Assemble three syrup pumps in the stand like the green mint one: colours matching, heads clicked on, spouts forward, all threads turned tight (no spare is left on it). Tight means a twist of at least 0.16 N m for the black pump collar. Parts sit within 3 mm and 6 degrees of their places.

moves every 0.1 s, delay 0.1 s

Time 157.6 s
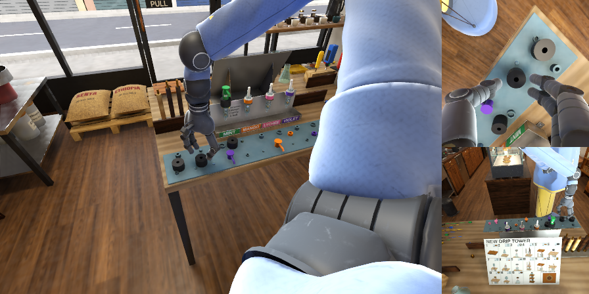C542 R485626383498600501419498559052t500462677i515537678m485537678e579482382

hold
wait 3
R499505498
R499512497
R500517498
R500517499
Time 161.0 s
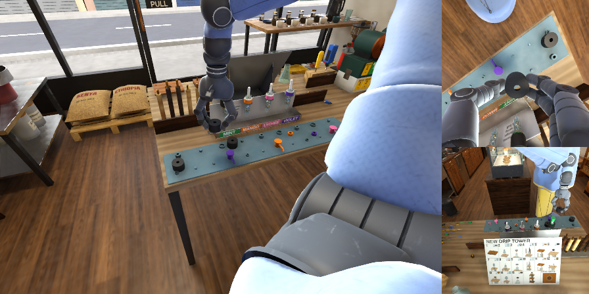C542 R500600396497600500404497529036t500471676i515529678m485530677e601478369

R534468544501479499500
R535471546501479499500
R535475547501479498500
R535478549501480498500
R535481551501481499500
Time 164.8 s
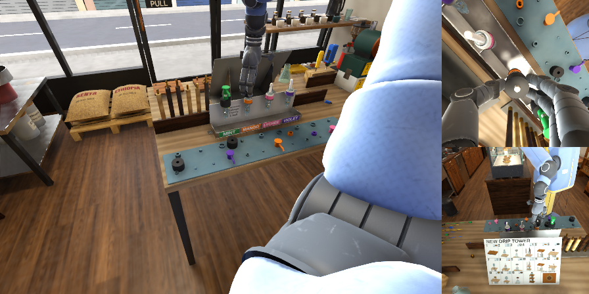C542 R534597450500600496471497404036t500471676i515529678m485530677e594470365

R499501499501446500500
R499500498501446500500
R499500498501446500500
R499500498500446500500
R499500498500446500500
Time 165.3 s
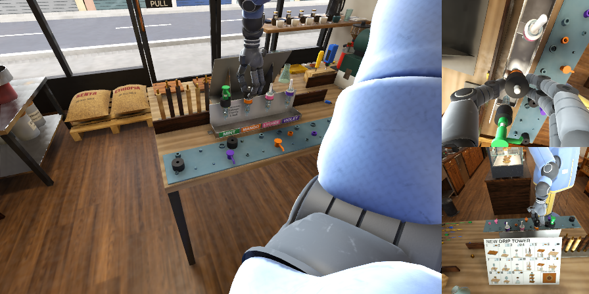C542 R534598451503600498563497423036t500471676i515529678m485530677e582460362

R499500497501446500500e474485495
R499501496501446500500
R500500496501446500500
R500500497500446500500
R501500497500446501500e485495498
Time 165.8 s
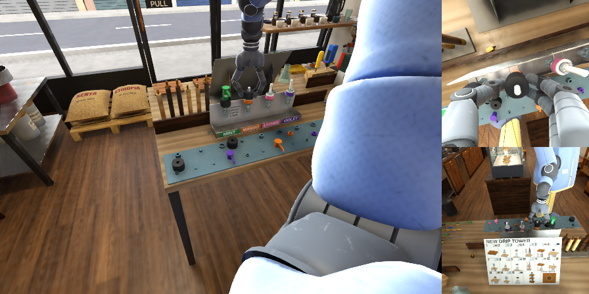C542 R534600450504600501600496509036t500471676i515529678m485530677e569451358

R501501498500448501500e495499500
R501501498501449500500e502502502
R502500497501449500500e504503503
R501501497500461500500e506505505
R500502498500482500500e509509508
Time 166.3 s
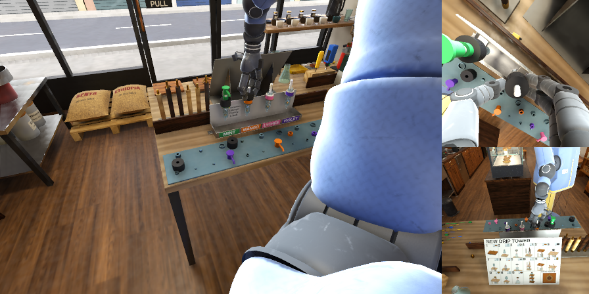C542 R534601449501600503552497585036t500471676i515529678m485530677e565448356

R499502499
hold
hold
R500500499500523500500
R500500500500545500500
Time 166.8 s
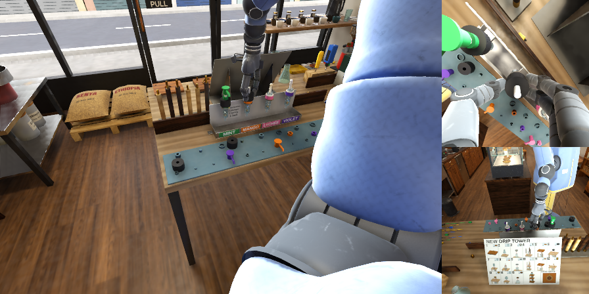C542 R534602450501600503547497588036t500471676i515529678m485530677e567449357

R500500501500555501500
R500500501500557500500
R500500501500558500500
R500500501500558500500
R501500501500557500500
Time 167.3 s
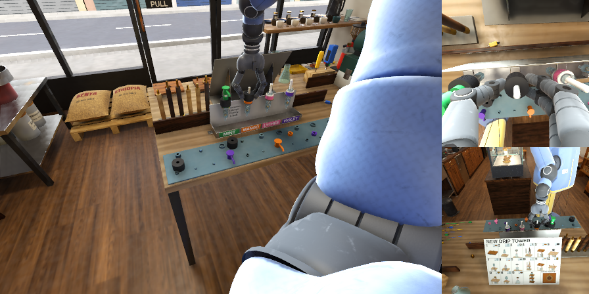C542 R534602450503600501599497510036t500471676i515529678m485530677e577456361

R501500501499557500500
R501500501499557500500
R502500501500558500500
R502500500500557500500
R502500500500558500500
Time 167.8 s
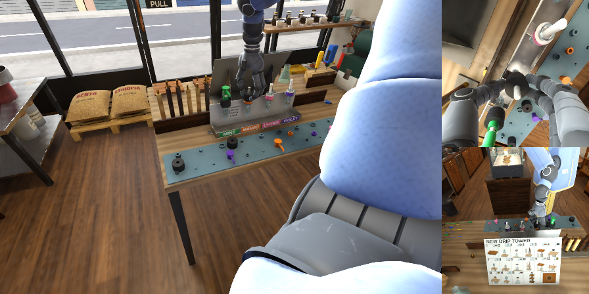C542 R534602451502600498561497421036t500471676i515529678m485530677e588466366

R503500500500556500500
R503500500499555500500
R503500499499555500500
R502500499500554500500
R502500498500554500500t500508498i500490497
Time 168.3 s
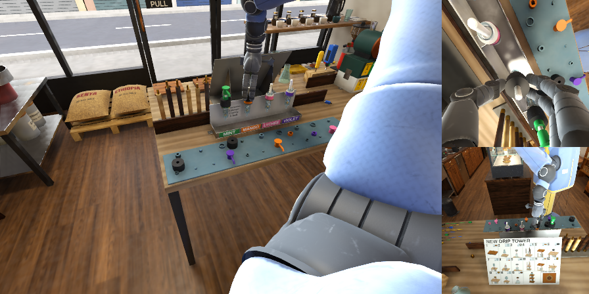C542 R535602451499600497469497405036t500472676i515529678m485531678e600478370

R502499498499552500500
R502499498499552500500
R502500498499552500500
R501499498500552500500
R501499498500552500500
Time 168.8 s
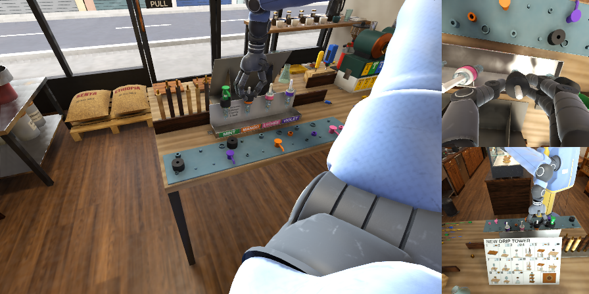C542 R535602450496600498405496468036t500472676i515530678m485531678e610490371

R501499498499552500500
R500499498499552500500
R500499498499550500500
R500499498500550500500
R500499498500550500500
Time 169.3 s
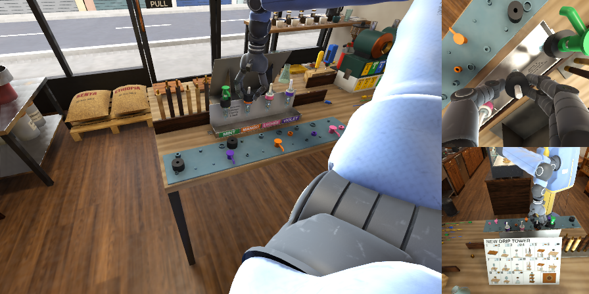C542 R535602450496600501416496554036t500471676i515529678m485530678e615498372

R500499499500550500500
R500499499499549500500
R500499499500549500500
R499499499500548500500e496499502
R500499499500545501500e494492500
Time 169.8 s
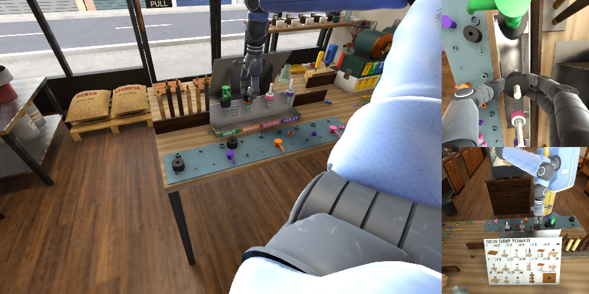C542 R535602449499600503487497599036t500471676i515529678m485529677e616502374

R500499499500531500500
R501499499500514500500
hold
hold
R501499498501500500500t500506499i500495499m500496499e499499500
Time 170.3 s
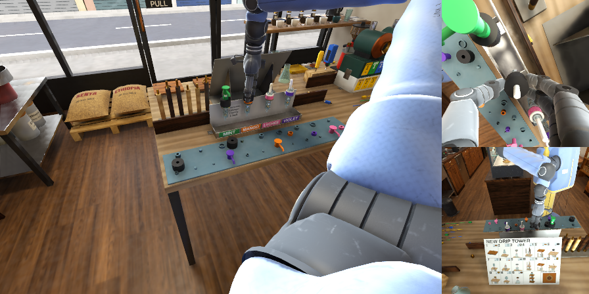C542 R534602449500600503523497597036t500470676i515528678m485529677e614500374

R501499498501499500500t500501500i500499500m500499500e498495499
Rt500499500i500501500m500501500e498497500
R501499498500495500500t500497500i500502500m500503500
R502499498500478500500t500496500i500503500m500504500
R502499499501461500500t500494500i500505500m500506500
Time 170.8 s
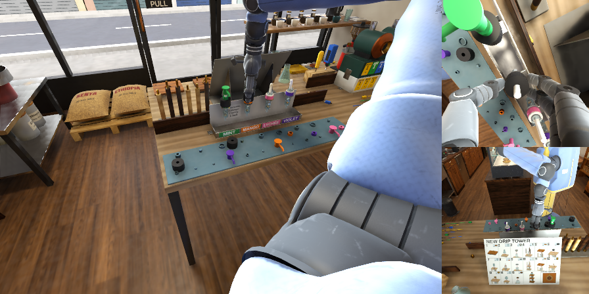C542 R535603449499600503515497599041t500468677i515531678m485531677e614498373

R501498499501452500500i500506500m500504500
R501498498501450499500i500504500
R501498499501450499500
R501498500500449500500
R501498500500449500500
